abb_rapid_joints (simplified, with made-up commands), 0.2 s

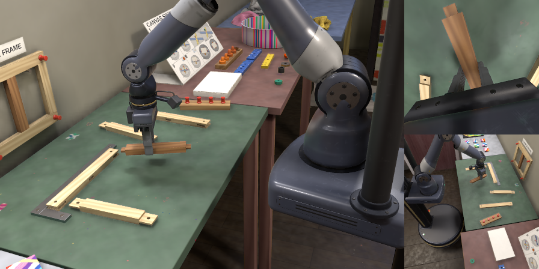R joints -18 44 88 -1 48 -12, 503 141 70, 0 -1 -100, -51 86 -1, 30. Torso joints 541. Base. Camera -142 884 615, 48 -74 -47, -85 -52 -5
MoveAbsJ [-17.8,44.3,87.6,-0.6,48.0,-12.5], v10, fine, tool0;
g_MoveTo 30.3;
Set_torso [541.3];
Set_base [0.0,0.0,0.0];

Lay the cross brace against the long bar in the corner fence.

MoveAbsJ [-22.8,47.9,80.7,-0.2,51.1,2.9], v300, fine, tool0;
g_MoveTo 0.8;
Set_base [-0.2,-0.2,0.0];
